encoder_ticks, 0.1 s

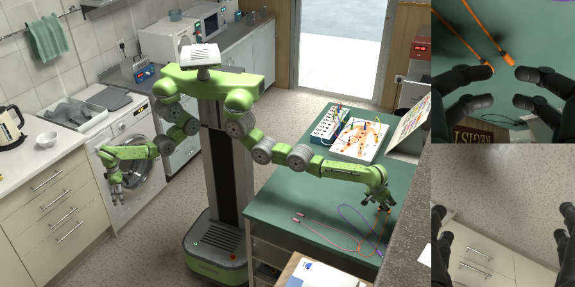R joints 26 -36 95 56 112 159 57, 396 -341 818, -2 3 -100, 87 48 0, 126, tips 18 -74 147, 18 74 147, -18 74 147, -18 -74 147. L joints 84 49 35 17 12 -115 8, 36 837 869, -43 15 -89, -52 -85 10, 22, tips 18 19 131, 18 -19 131, -18 -18 130, -18 19 130. Torso joints 580. Base. Camera 1405 878 2111, -70 -43 -57, -47 88 -9
2340,1636,3126,2689,3323,3853,2693,126,18,-74,147,18,74,147,-18,74,147,-18,-74,147,3005,2602,2449,2241,2185,741,2139,22,18,19,131,18,-19,131,-18,-18,130,-18,19,130,580,0,0,2048

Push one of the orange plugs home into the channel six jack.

2340,1636,3126,2689,3323,3853,2693,126,18,-74,147,18,74,147,-18,74,147,-18,-74,147,3005,2580,2462,2246,2171,752,2237,22,18,19,131,18,-19,131,-18,-18,130,-18,19,130,580,0,0,2048
